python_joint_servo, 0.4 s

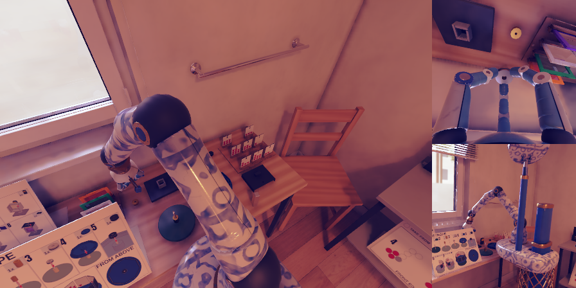R joints -13 38 13 103 -35 24 -22, 580 195 872, 36 4 -93, 24 96 13, 24, tips 0 -20 145, 18 10 146, -17 9 145. Torso joints 523. Base. Head -29 46. Camera 10 112 1549, 61 -34 -72, -49 -87 0
arm.servo_j([-0.233, 0.660, 0.223, 1.792, -0.612, 0.411, -0.388])
arm.gripper.move(0.024)
arm.move_thumb(0.000, -0.020, 0.145)
arm.move_index(0.018, 0.010, 0.146)
arm.move_middle(-0.017, 0.009, 0.145)
torso.move(0.523)
base.move(0.000, 0.000, 0.000)
head.move(-0.509, 0.803)

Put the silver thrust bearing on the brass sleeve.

arm.servo_j([-0.047, 0.418, 0.319, 2.185, -0.531, 0.265, -0.461])
arm.gripper.move(0.009)
arm.move_thumb(0.000, -0.001, 0.136)
arm.move_index(-0.007, -0.004, 0.130)
arm.move_middle(0.006, -0.003, 0.131)
